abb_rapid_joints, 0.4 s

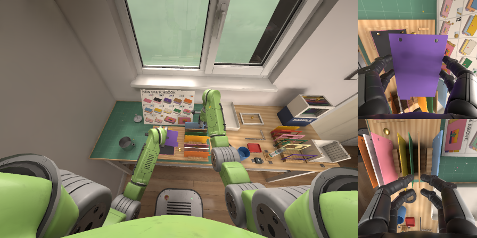R joints -6 11 39 58 128 141 133, 553 -140 194, -4 3 -100, 100 -1 -4, 12, tips 18 -14 147, 18 14 147, -18 14 147, -18 -14 147. L joints -16 -31 44 91 142 94 -20, 473 129 150, 45 4 -89, 89 -14 44, 102, tips 18 60 147, 18 -59 147, -18 -59 147, -18 59 146. Torso joints 832. Base. Head 2 55. Camera 105 3 888, 58 2 -82, 4 -100 0
T_ROB_R: MoveAbsJ [-5.9,10.5,38.8,57.9,127.8,140.5,132.9], vmax, fine, tool0;
T_ROB_R: g_MoveTo 12.4;
T_ROB_R: Set_thumb [18.4,-14.3,146.5];
T_ROB_R: Set_index [18.4,14.1,146.5];
T_ROB_R: Set_middle [-18.4,14.1,146.7];
T_ROB_R: Set_ring [-18.4,-14.3,146.7];
T_ROB_L: MoveAbsJ [-15.6,-31.1,43.6,91.3,142.5,94.0,-20.2], vmax, fine, tool0;
T_ROB_L: g_MoveTo 102.4;
T_ROB_L: Set_thumb [18.4,59.7,147.0];
T_ROB_L: Set_index [18.4,-58.7,146.6];
T_ROB_L: Set_middle [-18.4,-58.7,146.8];
T_ROB_L: Set_ring [-18.4,59.3,146.4];
Set_torso [831.7];
Set_base [0.0,0.0,0.0];
Set_head [2.4,54.7];

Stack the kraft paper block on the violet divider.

T_ROB_R: MoveAbsJ [-5.1,10.7,32.2,60.7,132.8,130.5,138.2], vmax, fine, tool0;
T_ROB_R: g_MoveTo 12.3;
T_ROB_R: Set_index [18.4,14.2,146.5];
T_ROB_R: Set_middle [-18.4,14.8,146.3];
T_ROB_R: Set_ring [-18.4,-14.2,146.7];
T_ROB_L: MoveAbsJ [-10.8,-19.6,46.6,72.2,139.0,118.2,-30.7], vmax, fine, tool0;
T_ROB_L: g_MoveTo 87.4;
T_ROB_L: Set_thumb [18.4,56.6,147.3];
T_ROB_L: Set_index [18.4,-51.6,147.3];
T_ROB_L: Set_middle [-18.4,-52.2,147.6];
T_ROB_L: Set_ring [-18.4,50.5,147.4];
Set_base [0.1,0.1,0.0];
